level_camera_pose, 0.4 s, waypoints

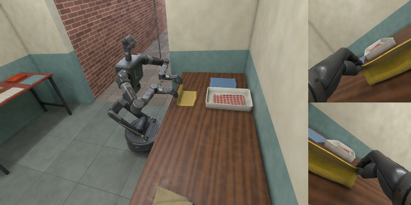R 93 888 1313, 66 74 -16, 70 -68 -23, 0, tips 16 41 125, 22 52 126, 4 52 126, -12 47 122, -27 49 109. L 162 885 1521, 63 73 -27, -70 68 23, 0, tips 16 -44 124, 22 -52 126, 2 -47 125, -12 -46 122, -28 -49 109. Base. Camera 986, -8 58 81, 99 13 0
R523722578566574484570432477000t500500500i500500500m500500500r500500500l500500500 L540721630563573473430568523000t500500500i500500500m500500500r500500500l500500500 B500500500

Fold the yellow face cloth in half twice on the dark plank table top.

R528720577557581487577442474000t504536481i496477489m501488493l499500500 L545720629554581476423559525000t504466481i497523490m503508496
